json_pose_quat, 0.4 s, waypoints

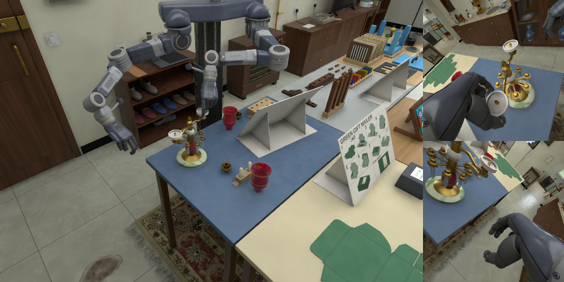R 438 -554 150, 0 1 -100, 77 64 1, 36, tips 15 21 124, 23 72 126, 6 72 125, -10 40 66, -22 39 59. L 358 -190 225, -4 -17 -98, -97 25 0, 41, tips 15 -8 124, 15 -84 125, 6 -45 63, -10 -42 56, -22 -42 51. Base. Camera 1410 -500 917, -74 25 -63, 32 95 0
{"right": {"position": [0.438, -0.554, 0.150], "rotation": [0.005, -0.425, -0.905, -0.006], "gripper": 0.036, "thumb": [0.015, 0.021, 0.124], "index": [0.023, 0.072, 0.126], "middle": [0.006, 0.072, 0.125], "ring": [-0.010, 0.040, 0.066], "little": [-0.022, 0.039, 0.059]}, "left": {"position": [0.358, -0.190, 0.225], "rotation": [0.070, 0.611, -0.786, 0.056], "gripper": 0.041, "thumb": [0.015, -0.008, 0.124], "index": [0.015, -0.084, 0.125], "middle": [0.006, -0.045, 0.063], "ring": [-0.010, -0.042, 0.056], "little": [-0.022, -0.042, 0.051]}, "base": [0.000, 0.000, 0.000]}

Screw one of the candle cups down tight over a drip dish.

{"right": {"thumb": [0.015, 0.021, 0.125], "little": [-0.021, 0.039, 0.060]}, "left": {"position": [0.373, -0.177, 0.264], "rotation": [0.068, 0.615, -0.783, 0.056], "gripper": 0.048, "thumb": [0.015, -0.003, 0.124], "index": [0.015, -0.089, 0.125], "middle": [0.006, -0.044, 0.073], "ring": [-0.010, -0.040, 0.064], "little": [-0.021, -0.039, 0.058]}}
